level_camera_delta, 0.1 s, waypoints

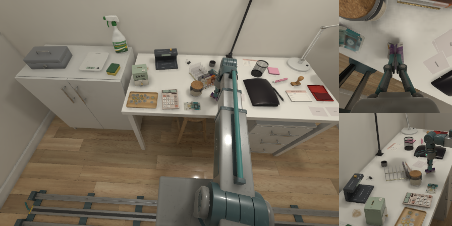R 302 714 636, 0 100 0, 81 0 59, 2. Camera 776, 0 82 57, 100 0 0

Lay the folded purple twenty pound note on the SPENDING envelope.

R500484500499501500499
